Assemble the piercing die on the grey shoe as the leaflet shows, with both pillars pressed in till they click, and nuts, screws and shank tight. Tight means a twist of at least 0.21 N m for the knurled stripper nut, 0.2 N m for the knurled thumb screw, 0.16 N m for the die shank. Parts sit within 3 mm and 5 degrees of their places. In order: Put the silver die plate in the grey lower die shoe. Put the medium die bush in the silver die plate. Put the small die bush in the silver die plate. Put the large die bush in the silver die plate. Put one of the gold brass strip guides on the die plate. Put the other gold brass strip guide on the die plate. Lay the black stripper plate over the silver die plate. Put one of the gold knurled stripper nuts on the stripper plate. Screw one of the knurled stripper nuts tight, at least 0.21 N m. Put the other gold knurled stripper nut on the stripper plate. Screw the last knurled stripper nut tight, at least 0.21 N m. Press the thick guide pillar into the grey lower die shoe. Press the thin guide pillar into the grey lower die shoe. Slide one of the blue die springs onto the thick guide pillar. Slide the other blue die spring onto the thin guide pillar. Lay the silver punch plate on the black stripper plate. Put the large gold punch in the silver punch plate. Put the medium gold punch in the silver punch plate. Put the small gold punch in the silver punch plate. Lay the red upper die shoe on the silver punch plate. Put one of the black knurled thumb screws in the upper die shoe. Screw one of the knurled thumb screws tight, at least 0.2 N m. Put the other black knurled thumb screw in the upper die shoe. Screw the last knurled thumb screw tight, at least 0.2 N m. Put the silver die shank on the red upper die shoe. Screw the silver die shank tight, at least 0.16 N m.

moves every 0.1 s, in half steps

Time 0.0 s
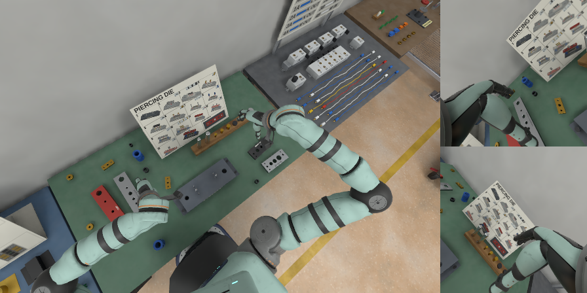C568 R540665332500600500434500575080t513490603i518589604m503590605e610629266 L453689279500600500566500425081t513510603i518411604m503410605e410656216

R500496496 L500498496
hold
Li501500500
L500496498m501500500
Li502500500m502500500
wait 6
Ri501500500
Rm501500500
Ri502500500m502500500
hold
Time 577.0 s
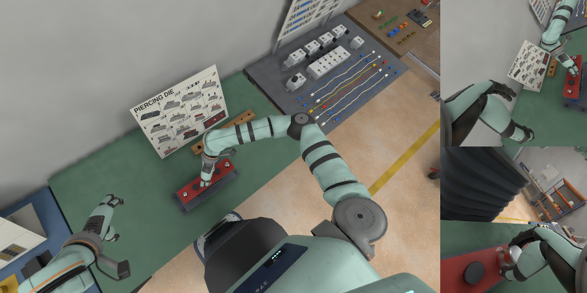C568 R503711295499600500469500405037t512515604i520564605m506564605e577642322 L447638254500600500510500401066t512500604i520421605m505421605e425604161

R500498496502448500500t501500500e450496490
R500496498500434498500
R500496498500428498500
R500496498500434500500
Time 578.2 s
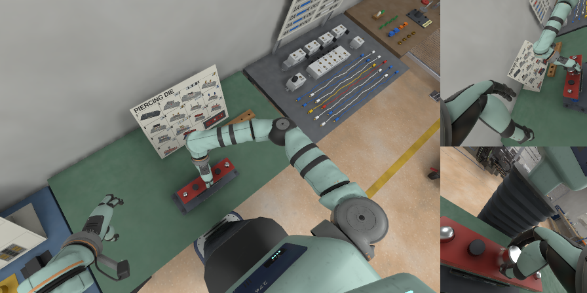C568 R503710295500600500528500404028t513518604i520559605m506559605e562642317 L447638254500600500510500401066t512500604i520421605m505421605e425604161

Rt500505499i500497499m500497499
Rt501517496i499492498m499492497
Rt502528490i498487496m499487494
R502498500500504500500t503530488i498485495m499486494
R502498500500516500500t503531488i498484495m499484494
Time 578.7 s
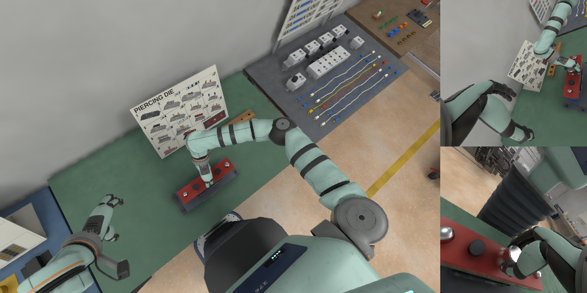C568 R503711295500600500525500403024t513521604i520558605m505558605e562642317 L447638254500600500510500401066t512500604i520421605m505421605e425604161

R502496502500530500500t503530488
R504496502500536500500
R504498502500536502500
R502498502500536502500
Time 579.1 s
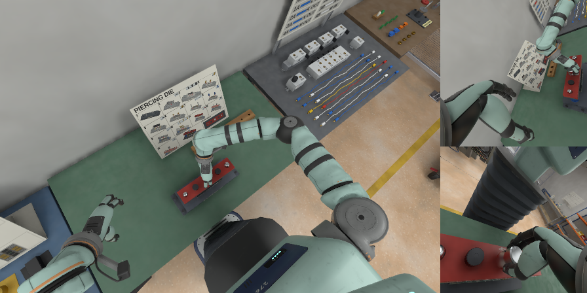C568 R504711295500600500499500400023t507522603i521557605m504559605e568642320 L447638254500600500510500401066t512500604i520421605m505421605e425604161

R502496502500538500500
R502496502500540500500t511529489i497485495m500483493e530492510
R502498502500538502500
R502498502500538502500t516529489m500482492
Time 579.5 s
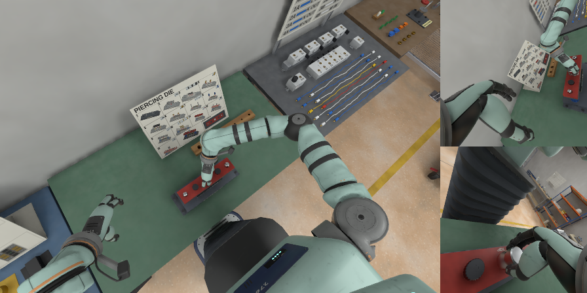C568 R504711295500600500472500404021t503523603i522555605m505559606e574641322 L447638254500600500510500401066t512500604i520421605m505421605e425604162

R502496502500536500500
R502496502500522500500t519528489m499481492
hold
Rt522528488i495486495
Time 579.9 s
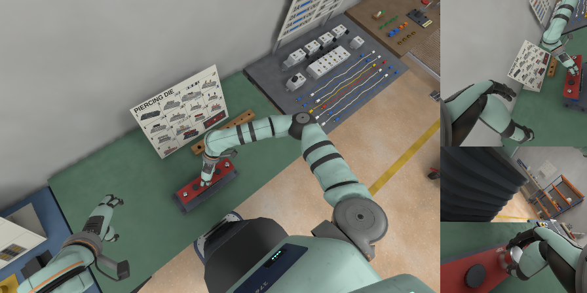C568 R504711295500600500462500408021t502524603i522555605m504560606e578641322 L447638254500600500510500401066t512500604i520421605m505421605e425604162

hold
Rt517521494i496489497m500486495
Rt505506499i499497499m500496499
Rt500499500i501500500m500501500
Rt500499500i500501500m500501500
Rt500498500i500502500m500501500
Rt500498500i499502500m500501500
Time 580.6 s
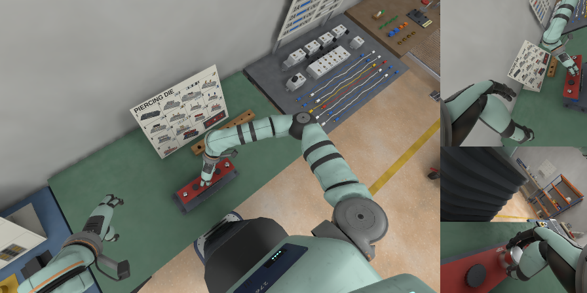C568 R504711295500600500461500408025t502522603i523557605m505562606e578641323 L447638254500600500510500401066t512500604i520421605m505421605e425604162

Rt503492500i499506499m500505499
Rt506489501i499511500m500510499
Rt508491501i498512499m501508499
Rt507495502i497506501m501503500
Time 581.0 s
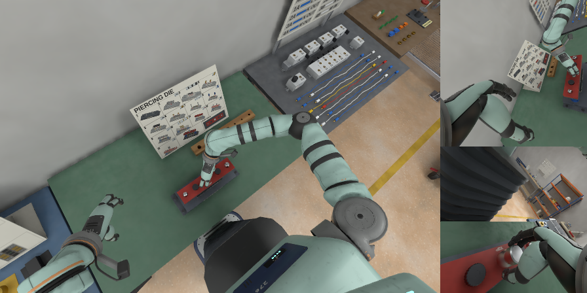C568 R504711296500600500460500408043t507513603i522567605m505571605e578641323 L447638254500600500510500401066t512500604i520421605m505421605e425604161

Rt505498501i498501500m500498500
Rt503499501m500497500
Rt502500500
R500498498i500499500
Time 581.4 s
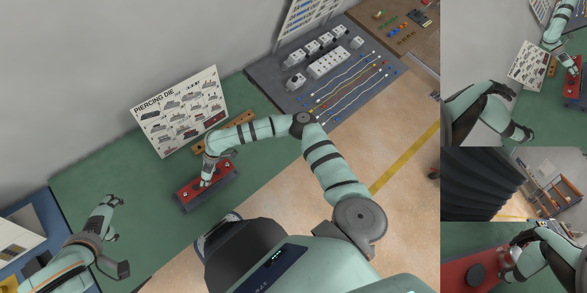C568 R504711296500600500460500408045t512511605i520568605m505568605e578641323 L447638254500600500510500401066t512500604i520421605m505421605e425604161

R498498496
hold
hold
R502494498
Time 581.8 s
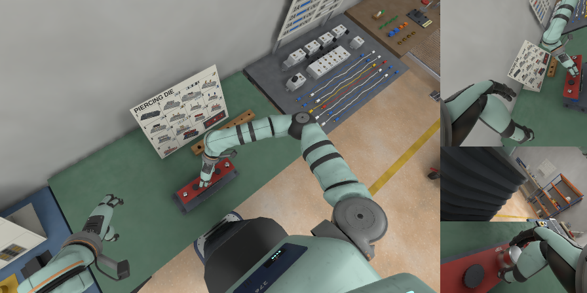C568 R503711295500600500460500408044t512511604i520568605m505568605e578641322 L447638254500600500510500401066t512500604i520421605m505421605e425604161

R502482498
R504464498500502500500
R508440500
R516424502500504500500e520450512
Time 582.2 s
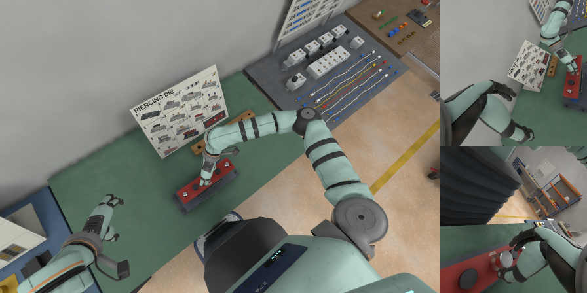C568 R504701295500600500459500409044t512511604i520568605m505568605e579637324 L447638254500600500510500401066t512500604i520421605m505421605e425604161

R538424506500514500500e548440514
R560430511500524500500
R578444515498530500500
R586458517498532500500
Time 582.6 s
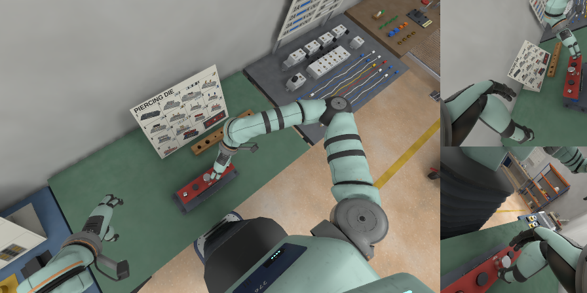C568 R517687298499600501443500418044t512511604i520568605m505568605e595624326 L447638254500600500510500401066t512500604i520421605m505421605e425604161

R588470517498534500500
R586480517498534500500
R582492517498532498500
R572502515498528498500
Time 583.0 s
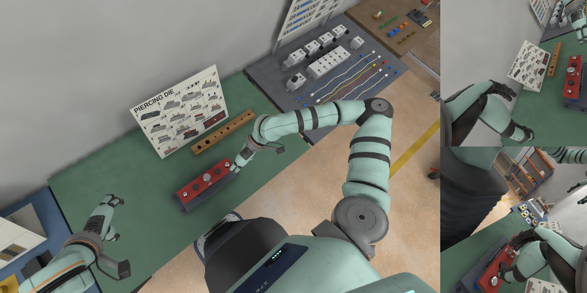C568 R535684302499600500424500435044t512511604i520568605m505568605e618617321 L447638254500600500510500401066t512500604i520421605m505421605e425604161

R550510508500520498500
R530516504500510500500
R514512502500504500500
hold
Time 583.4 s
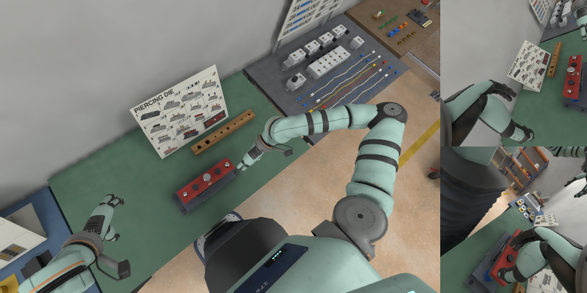C568 R541687304499600501419500441044t512511604i520568605m505568605e626617317 L447638254500600500510500401066t512500604i520421605m505421605e425604162

hold
hold
hold
hold
hold
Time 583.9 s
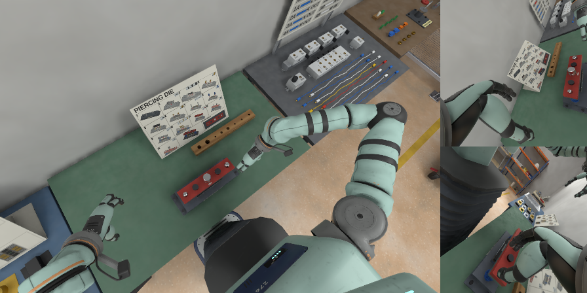C568 R541687303499600501419500441044t512511604i520568605m505568605e626616317 L447638254500600500510500401066t512500604i520421605m505421605e425604162

hold
hold
hold
hold
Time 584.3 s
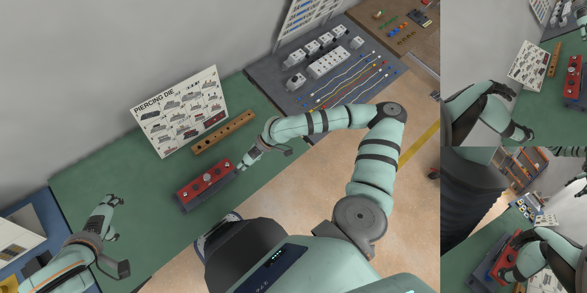C568 R541687303499600500419500441044t512511604i520568605m505568605e626617317 L447638254500600500510500401066t512500604i520421605m505421605e425604162

hold
hold
hold
hold
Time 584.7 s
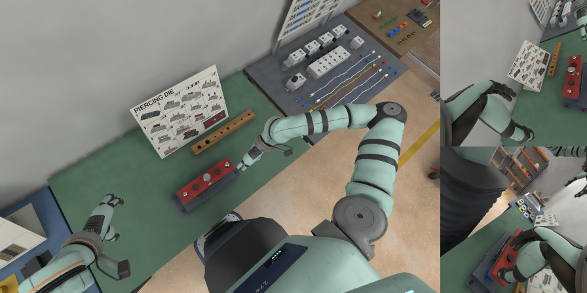C568 R541687303499600500419500441044t512511604i520568605m505568605e626616317 L447638254500600500510500401066t512500604i520421605m505421605e425604162

done
